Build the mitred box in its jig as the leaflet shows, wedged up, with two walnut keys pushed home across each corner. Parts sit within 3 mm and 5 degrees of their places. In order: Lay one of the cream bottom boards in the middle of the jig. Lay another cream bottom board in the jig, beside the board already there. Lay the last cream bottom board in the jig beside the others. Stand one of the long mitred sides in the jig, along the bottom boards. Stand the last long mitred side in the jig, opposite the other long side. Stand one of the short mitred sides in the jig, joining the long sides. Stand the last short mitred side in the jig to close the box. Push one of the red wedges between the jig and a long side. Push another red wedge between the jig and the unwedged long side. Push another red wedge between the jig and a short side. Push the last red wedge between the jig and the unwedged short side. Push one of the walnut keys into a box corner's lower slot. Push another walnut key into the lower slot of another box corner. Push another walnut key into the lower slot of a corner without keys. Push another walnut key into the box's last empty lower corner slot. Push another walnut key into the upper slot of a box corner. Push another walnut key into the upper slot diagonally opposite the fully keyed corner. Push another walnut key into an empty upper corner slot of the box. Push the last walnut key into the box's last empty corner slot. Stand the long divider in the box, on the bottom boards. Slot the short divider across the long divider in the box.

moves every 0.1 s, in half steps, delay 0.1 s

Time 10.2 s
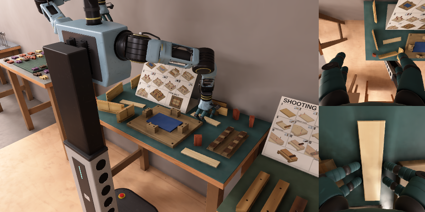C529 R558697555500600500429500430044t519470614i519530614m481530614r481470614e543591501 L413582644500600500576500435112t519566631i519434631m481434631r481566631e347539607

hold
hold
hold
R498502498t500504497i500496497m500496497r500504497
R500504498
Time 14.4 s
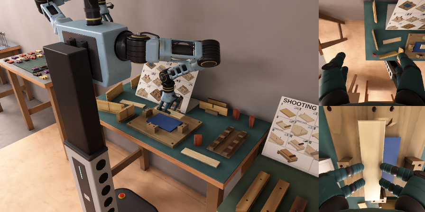C529 R505679544501600500435501424028t519478608i519522609m481522609r481478609e546582495 L413582644500600500576500435112t519566631i519434631m481434631r481566631e347539607

R483540492
hold
hold
hold
hold
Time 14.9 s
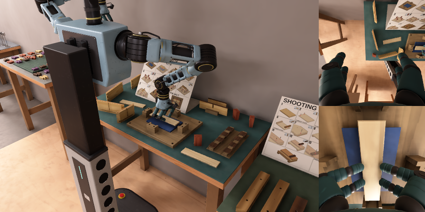C529 R500687543500600500435500424028t519478608i519522609m481522609r481478609e544587499 L413582645500600500576500435112t519566631i519434631m481434631r481566631e347539607

R500506500500500502500
R500512500e496514498
R500518500e497520494
R500518498e495524492
R500516496e497518494
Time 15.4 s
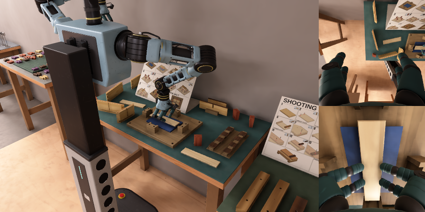C529 R500688543499600500435499424028t519478608i519522609m481522609r481478609e544588499 L413582645500600500576500435112t519566631i519434631m481434631r481566631e347539607

R500512496e496512498
Re498506500
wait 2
Rt500506497i500491495m500491495r500508496
Rt500501500i500501500m500500501r500501500
Rt500498500i500502500m500502500r500498500
hold
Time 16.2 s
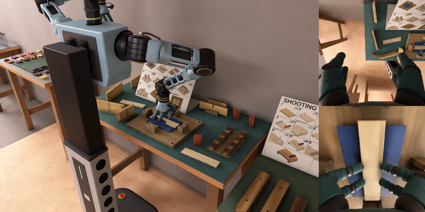C529 R500691543499600500435499424029t519478608i519523609m481523609r481478609e543591498 L413582645500600500576500435112t519566631i519434631m481434631r481566631e347539607

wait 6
R498498498
R498494498
R500476498
R500450498
R500444498
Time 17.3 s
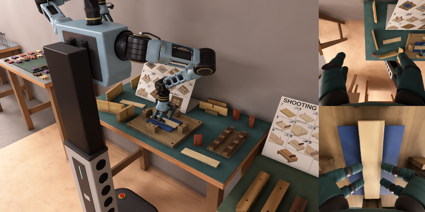C529 R500688543499600500435500424031t519476608i519524609m481524609r481476609e544589497 L413582645500600500576500435112t519566631i519434631m481434631r481566631e347539607

R498458498t500499501
R500480498i500500501r500499501
Rm500500501
hold
hold
hold
